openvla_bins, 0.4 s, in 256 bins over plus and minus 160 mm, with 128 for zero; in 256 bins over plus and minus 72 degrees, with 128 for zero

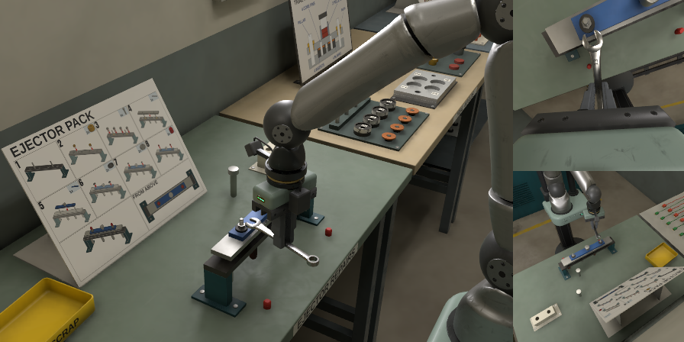R 48 119 1078, 0 86 50, 73 -34 59, 12. Camera 795, 1 -86 -50

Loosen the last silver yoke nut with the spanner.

127 135 131 128 128 128 0
